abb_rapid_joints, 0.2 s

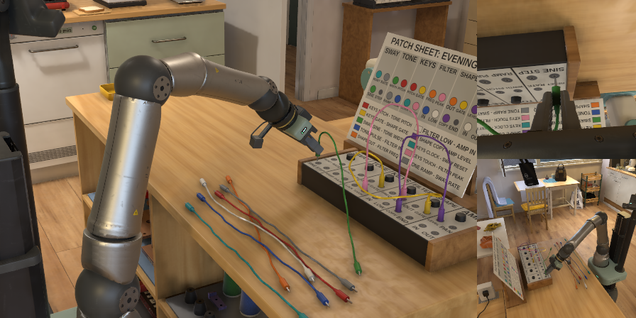R joints -26 13 -3 99 -33 30 47, 629 184 102, 70 0 -71, 1 100 0, 11. Torso joints 270. Base. Camera -234 -982 677, 45 80 -39, 87 -49 0
MoveAbsJ [-25.8,13.0,-3.2,99.2,-32.5,29.7,46.7], vmax, fine, tool0;
g_MoveTo 10.6;
Set_torso [269.9];
Set_base [0.0,0.0,0.0];

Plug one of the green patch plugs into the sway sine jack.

MoveAbsJ [-25.9,13.1,-3.3,99.3,-32.7,29.5,46.9], vmax, fine, tool0;
g_MoveTo 0.3;
